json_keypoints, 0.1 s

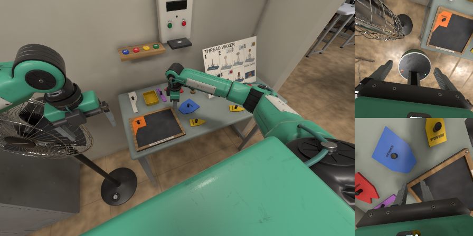R 634 -268 72, 1 0 -100, -89 46 -1, 34. L 453 96 296, 0 0 -100, 0 -100 0, 110. Camera 124 -33 660, 55 -27 -79, -44 -90 0
{"right": {"points": [632.6, -267.9, 191.8, 658.2, -280.1, 72.0, 610.1, -255.0, 71.5]}, "left": {"points": [453.6, 96.0, 416.4, 453.4, 31.2, 296.3, 453.3, 161.2, 296.5]}}

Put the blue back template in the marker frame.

{"right": {"points": [632.8, -328.9, 185.2, 660.7, -333.0, 65.4, 607.3, -323.4, 65.0]}, "left": {"points": [453.5, 95.7, 416.5, 453.4, 30.9, 296.4, 453.3, 160.9, 296.5]}}
